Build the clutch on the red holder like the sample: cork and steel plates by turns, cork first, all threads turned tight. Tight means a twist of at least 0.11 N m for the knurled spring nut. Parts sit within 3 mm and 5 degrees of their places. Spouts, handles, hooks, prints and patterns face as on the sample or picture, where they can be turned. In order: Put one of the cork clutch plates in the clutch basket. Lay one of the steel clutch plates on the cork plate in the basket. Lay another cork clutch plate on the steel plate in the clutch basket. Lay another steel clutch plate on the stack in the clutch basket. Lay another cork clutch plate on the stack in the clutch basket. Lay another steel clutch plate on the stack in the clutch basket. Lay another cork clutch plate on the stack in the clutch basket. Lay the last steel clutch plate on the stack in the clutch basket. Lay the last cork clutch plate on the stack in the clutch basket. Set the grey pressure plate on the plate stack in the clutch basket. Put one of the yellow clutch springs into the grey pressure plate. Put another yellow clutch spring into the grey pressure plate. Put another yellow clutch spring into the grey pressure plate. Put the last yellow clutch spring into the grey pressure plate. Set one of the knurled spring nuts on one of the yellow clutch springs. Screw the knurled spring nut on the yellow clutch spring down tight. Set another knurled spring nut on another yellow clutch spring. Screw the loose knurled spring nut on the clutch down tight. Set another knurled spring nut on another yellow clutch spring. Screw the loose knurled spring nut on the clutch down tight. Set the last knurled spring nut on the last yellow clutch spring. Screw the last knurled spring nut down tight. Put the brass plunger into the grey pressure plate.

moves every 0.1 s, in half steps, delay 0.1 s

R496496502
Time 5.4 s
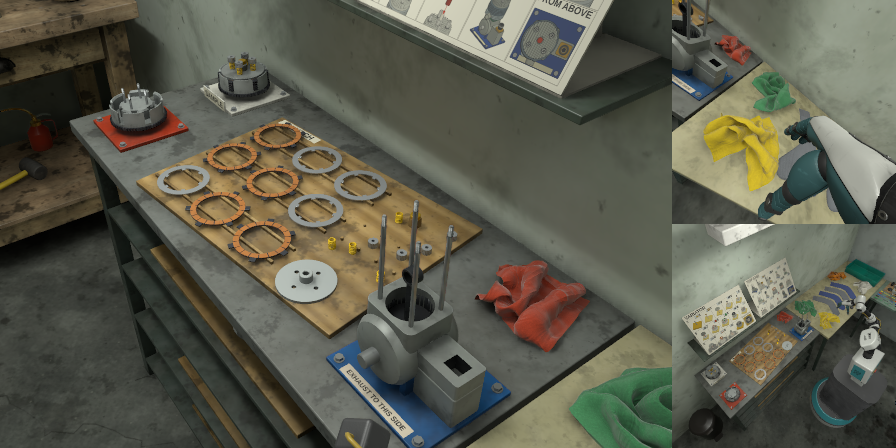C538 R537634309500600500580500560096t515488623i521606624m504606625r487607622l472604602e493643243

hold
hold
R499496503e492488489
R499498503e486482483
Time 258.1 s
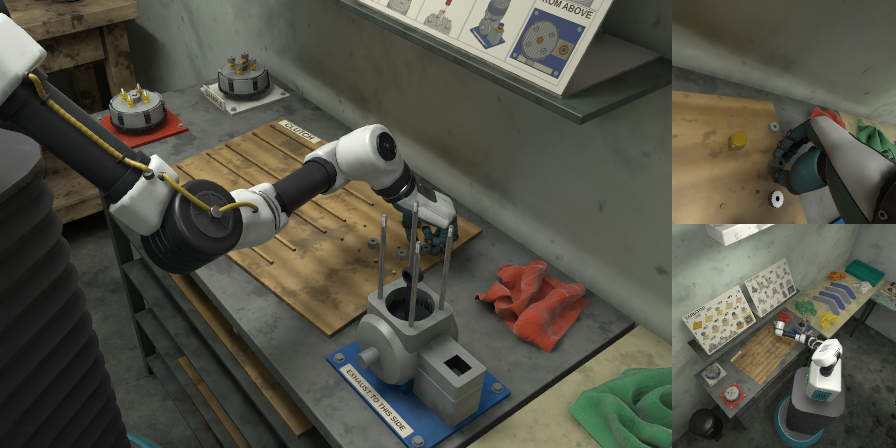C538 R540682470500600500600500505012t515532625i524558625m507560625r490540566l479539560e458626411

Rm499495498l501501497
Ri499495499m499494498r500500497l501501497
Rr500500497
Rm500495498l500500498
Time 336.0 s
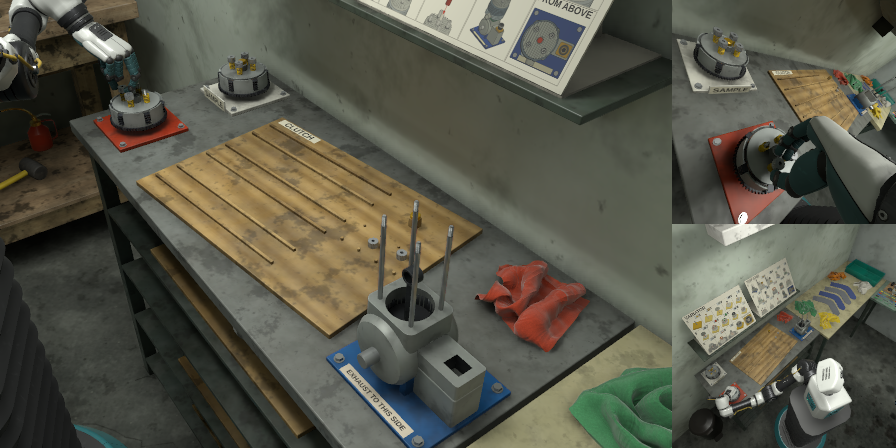C538 R387663581501600500595499470020t515528625i524563625m507564625r490543557l478542552e364622509

R498490499500478500500
R495486497500462500500t500501500m500500501r500499501l500499501
R496490499500430500500i500500501m500499500r500498504
R499494498502402499500i500501501r500500504l501498503
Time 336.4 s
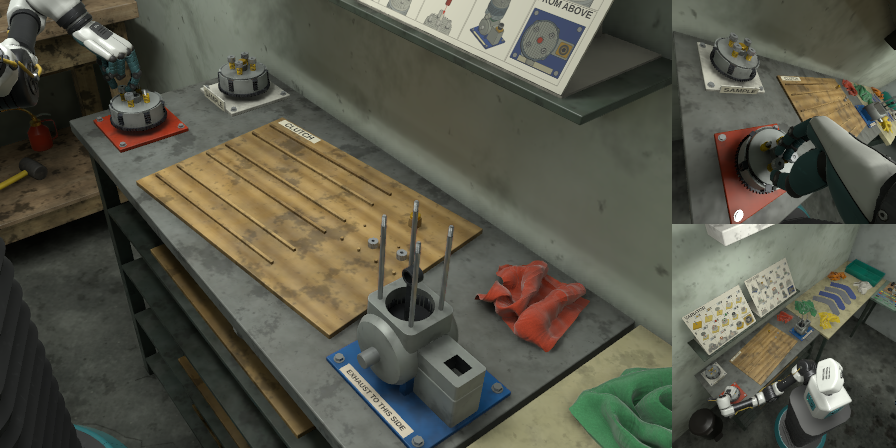C538 R387662582500600500599500485021t515528625i524563625m507565626r490543557l478542552e364625506

R499496496502388499500r500499506l501499503
R501496496502386499500r500499505l501498504
R499496496500384500500
R499496498500384500500l501499503
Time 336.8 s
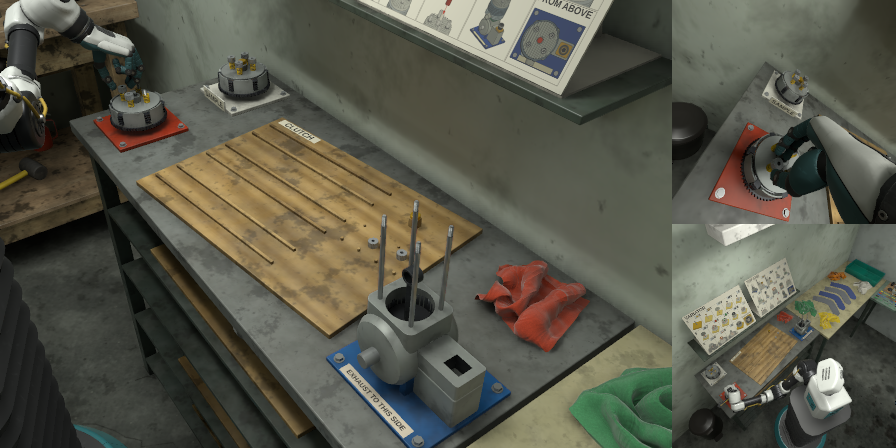C538 R387662581500600500583500556020t515529625i524563626m507564626r490541564l478540556e370637491

R498496499500384500500r500500501
R498498499502384499500
R498496499500386500500l500500501
R498496499501388502500
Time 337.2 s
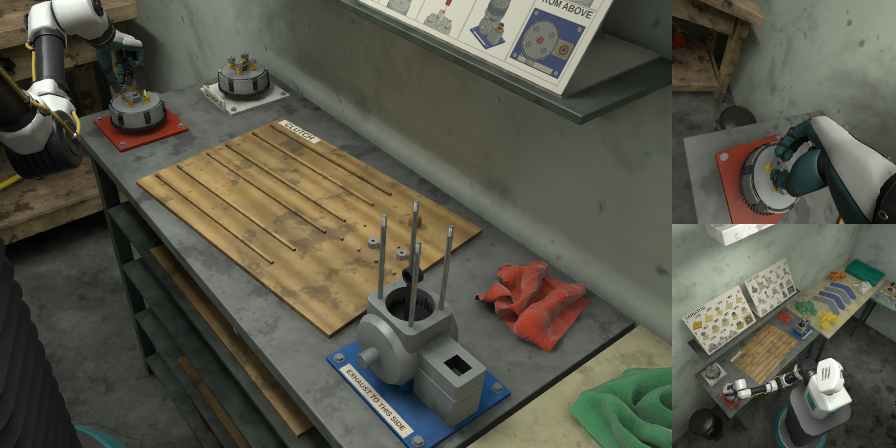C538 R387662581501600500514500599020t515529625i524563626m507564626r490541566l479539559e388640482

R498496499499388502500
R499498498499388502500
R500496500499388502500
R500496500499390502500
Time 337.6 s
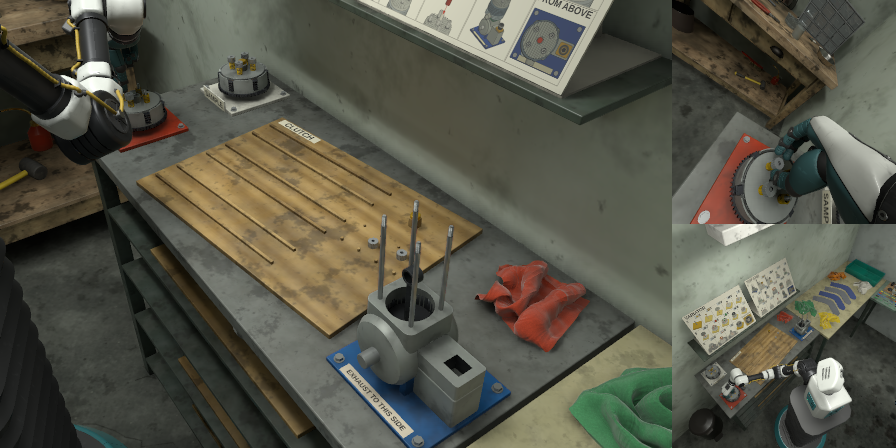C538 R387662581501600500439501579020t515529625i524563626m507564626r490541566l479539559e406633487

R498494501499392502500
R498494499500392500500
R497498497500408500500
R497504497500432500500
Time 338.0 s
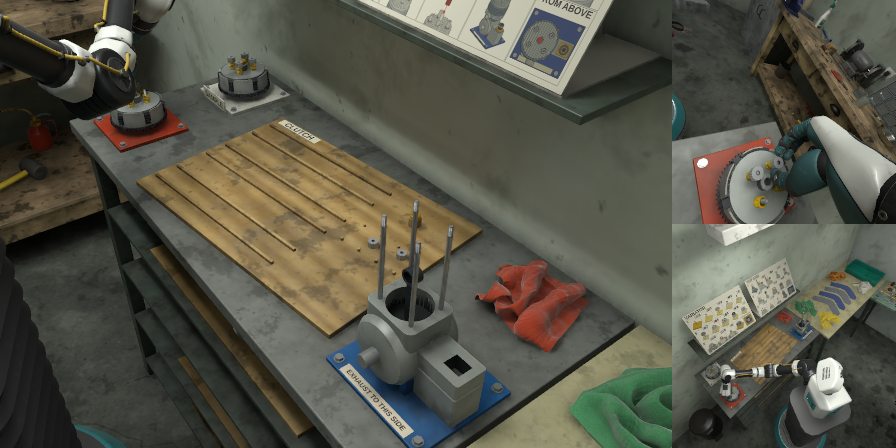C538 R387662582501600500400501505020t515529625i524564626m507564626r490541566l479539559e400619508

R497504497500460500500
R499500496500482500500
hold
hold
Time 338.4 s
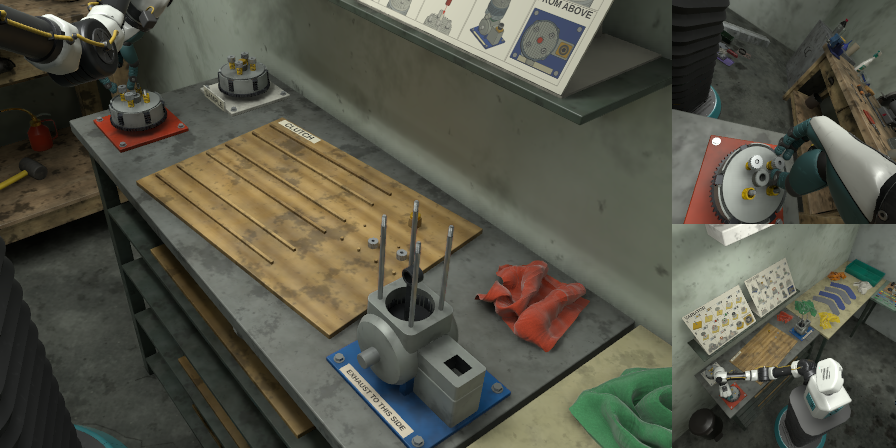C538 R387664582500600500402500479020t515529625i524564626m507564626r490541566l479539559e396614513

hold
R498496499500504500500t500506500i500494500m500494500
R498496499500514500500
R499496496500538500500t500506500m500494500
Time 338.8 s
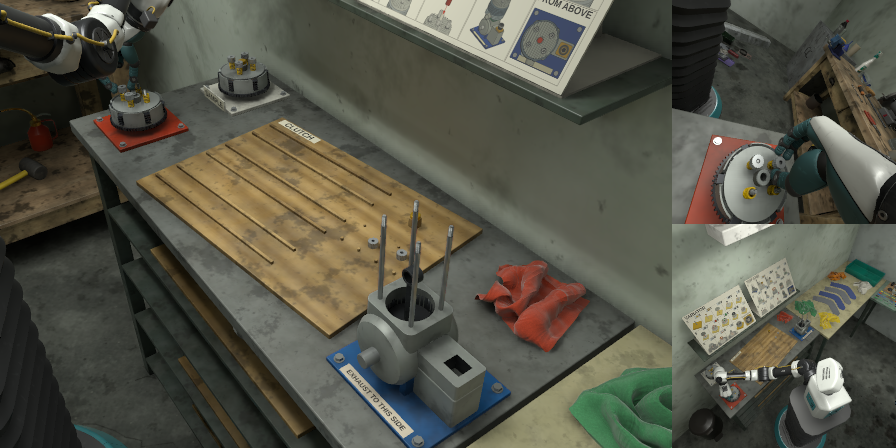C538 R387664582500600500402500480018t515530625i524563626m507563626r490541566l479539559e396614513

R499498496500564500500t500506498i499498499m499499499
R499498496500588500500t501512495i498496497m499497497r500500497l500501498
R499496496500602500500i499496498l501500497
R497496497502608499500t503512496i499495498m500495497
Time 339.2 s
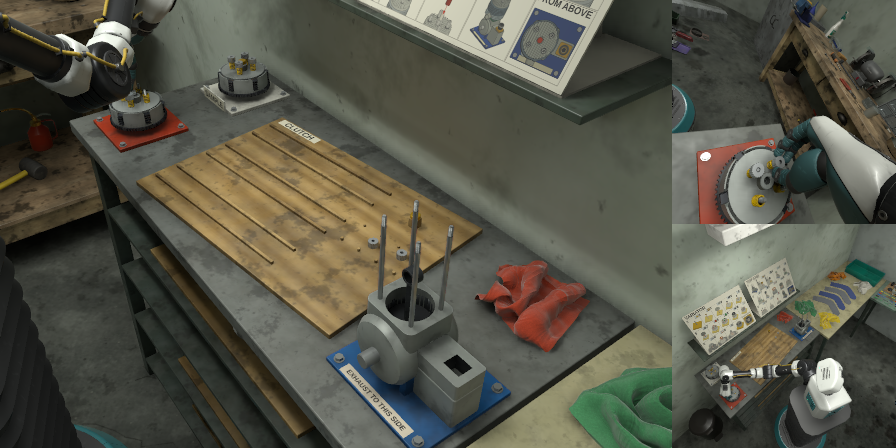C538 R388664582501600499402501522011t514533625i524560625m506559625r490541565l479539559e403623502

R495496497502612499500t503516495i499491497m500493497r500500497l501501498
R495494497502614501500t504516495i498491497l501500498
R496494499502612501500i498491497m500493497r500500497l500500498
R496494499500612500500t504517494r500500497l500500498
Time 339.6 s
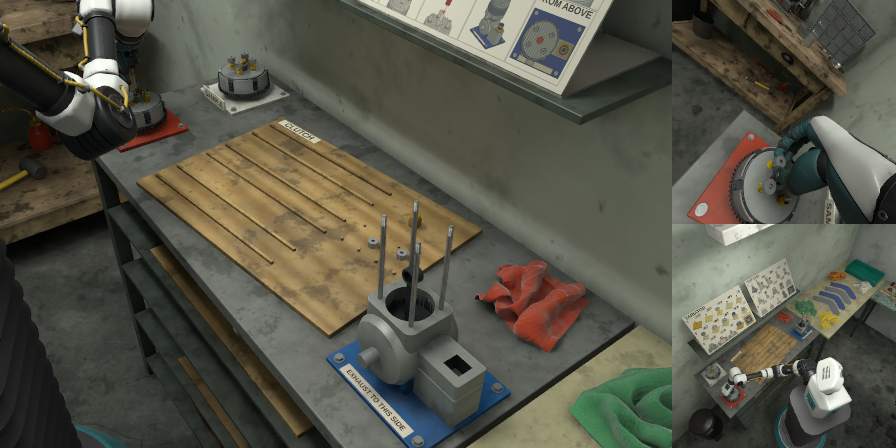C538 R388664581500600500446500584010t514535624i524559625m506559624r490541562l479540555e405634485

R496494499499610498500l500500498
R496494501499612498500r500501497l500501498
R496494501499616498500
R496494501499618498500
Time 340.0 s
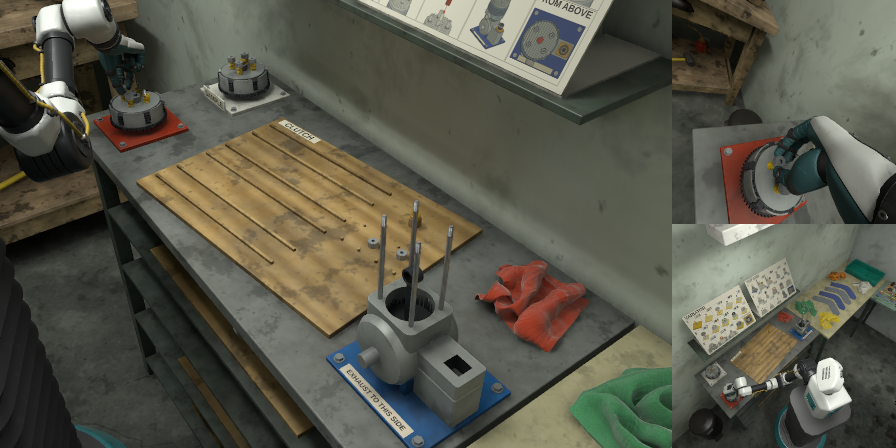C538 R387664581499600500532500595009t514535624i524559625m507558624r490541558l479540553e381641483

R496494501499618498500t505517494i498491497r499501498l500501499
R496494501499618498500
R499494502498618499500
R499494502498618499500
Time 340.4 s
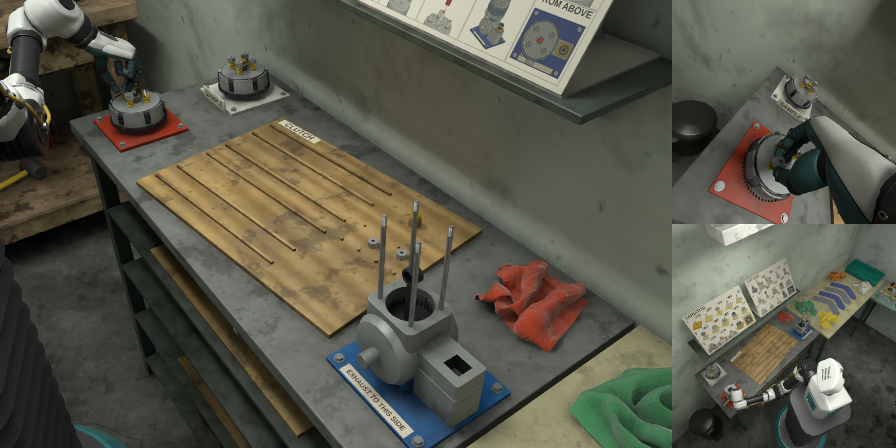C538 R387664581499600501587501549009t514535624i523560625m507558624r490542556l478541552e369637491

R499494502498616499500
R498492501497590497500
R500492500498544499500
hold
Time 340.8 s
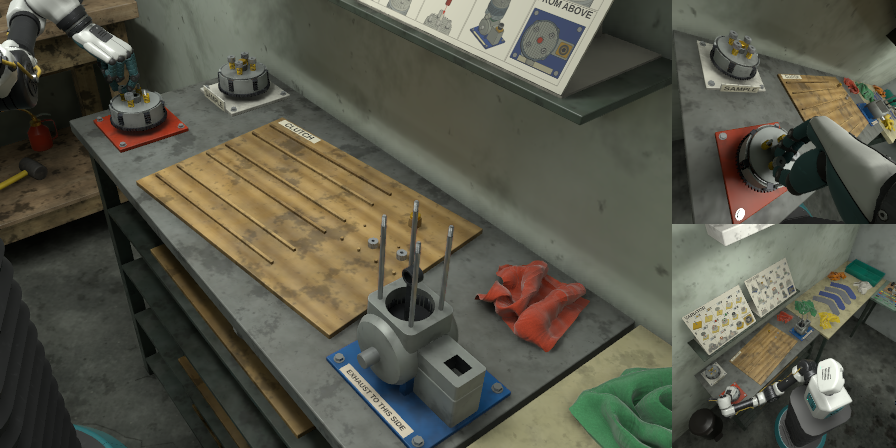C538 R387664581500600500597500475010t514534624i523559625m506558624r490542556l478541551e364623507

hold
R499492498499496498500t504512496i499494498m499495498r500501500
R500492500499490498500t501504499i500498499m500499499r500501500
R500488500500478500500t500499500i500501500m500502500r500499500
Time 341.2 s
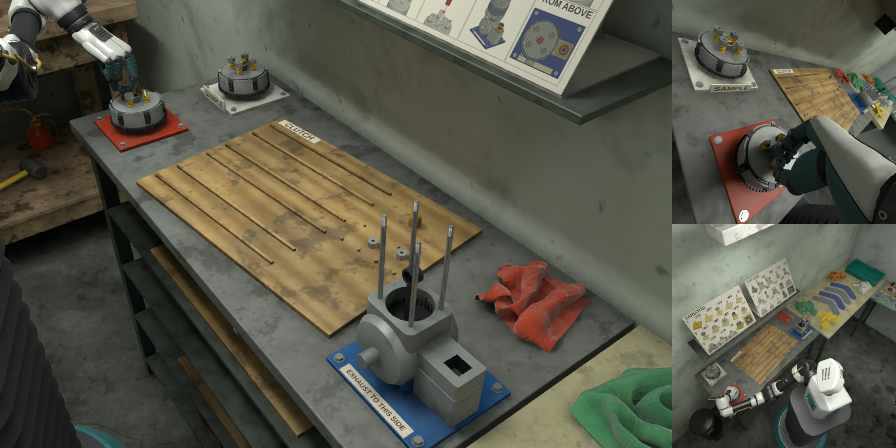C538 R387664581500600500596500471010t514534624i523559625m506558624r490542556l478541551e363623508

R500484500500460500500t500497500i500503500m501504500r500499500
R499486498500430500500
R497492497498402499500
R498496494499386498500r500500502l500499502
